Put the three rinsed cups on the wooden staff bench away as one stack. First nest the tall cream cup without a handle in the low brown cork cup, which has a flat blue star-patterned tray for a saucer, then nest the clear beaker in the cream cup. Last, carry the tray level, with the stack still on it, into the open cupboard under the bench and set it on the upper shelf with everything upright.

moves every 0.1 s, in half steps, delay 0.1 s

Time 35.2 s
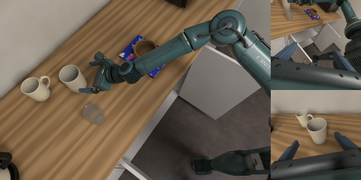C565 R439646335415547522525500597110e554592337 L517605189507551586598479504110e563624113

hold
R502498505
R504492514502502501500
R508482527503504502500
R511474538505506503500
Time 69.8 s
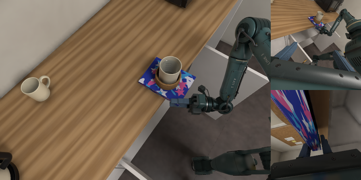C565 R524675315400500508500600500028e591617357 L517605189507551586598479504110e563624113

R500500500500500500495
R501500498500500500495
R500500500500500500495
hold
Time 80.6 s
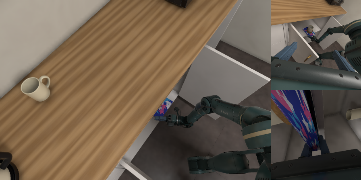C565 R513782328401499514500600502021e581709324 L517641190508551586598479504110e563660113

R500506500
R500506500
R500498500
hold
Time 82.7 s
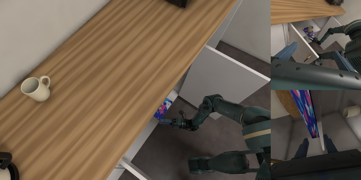C565 R522783322401501514501600501046e585708326 L517641189508551586598479504110e563660113

R545476550495516484500
R543476554495516484500
R536480546496514486500
R529484534497512489500
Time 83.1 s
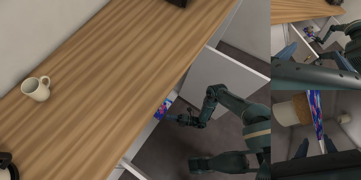C565 R532778330404512524512599497046e588699337 L517641189508551586598479504110e563660113

R514492519497506494500
hold
R500500500500500500500
R500500500
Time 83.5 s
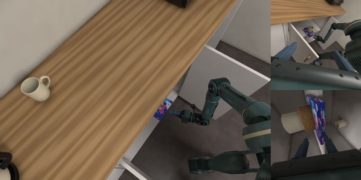C565 R536776335406518528517598494046e589694341 L517641189507551586598479504110e563660113

hold
R494500506
R488500509
R483500514
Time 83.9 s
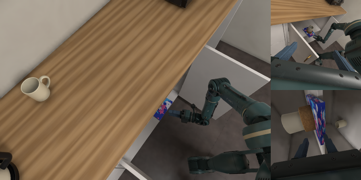C565 R536776335406518529517598494046e589694341 L517641189507551586598479504110e563660113

R482500513
R480500516
R477500517
R472500521
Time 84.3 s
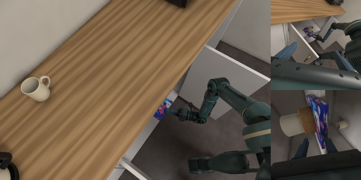C565 R532776338406518529517598495046e588694341 L517641189507551586598479504110e563660113

R468500524
R467500527
R465502526
R465502526e483498497
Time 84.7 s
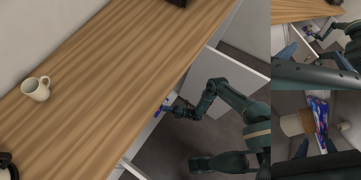C565 R525776343406518529517598494046e587693341 L517641189507551586598479504110e563660113

R468500525e483498497
R468500524
R471500523
R477502517
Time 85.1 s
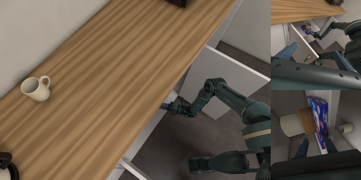C565 R518776349406517529517598494046e584693340 L517641189507551586598479504110e563660113

R483500514
R489500508
hold
hold
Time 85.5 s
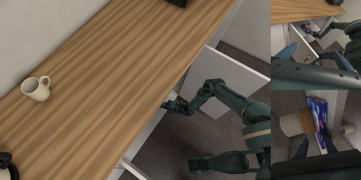C565 R515776351406518529517598494046e583693340 L517641189507551586598479504110e563660113

hold
R517492486500500500534
R535484474
R550480464
R555478460
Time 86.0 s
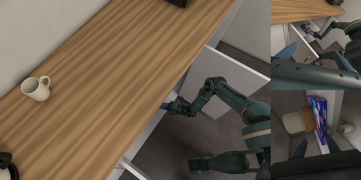C565 R520774347406518529517598494060e584692341 L517641189508551586598479504110e563660113

R556478458
R552478460
R542482466
R532488476
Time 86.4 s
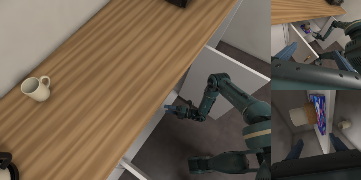C565 R531770339406518529517598494080e587688345 L517641189508551586598479504110e563660113

R517492486
hold
hold
hold
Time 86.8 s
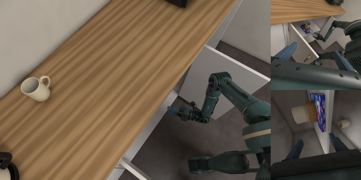C565 R534769337406518529517598495080e589688345 L517641189508551586598479504110e563660113

R500502500
hold
hold
hold
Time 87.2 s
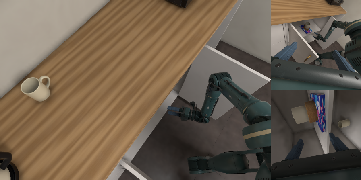C565 R534769337406518528517598495080e589688345 L517641189507551586598479504110e563660113

hold
hold
hold
hold
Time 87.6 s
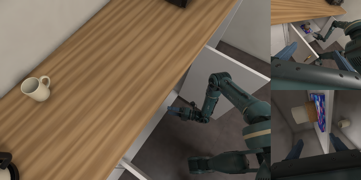C565 R534769337406518528517598494080e589688345 L517641189507551586598479504110e563660113

done
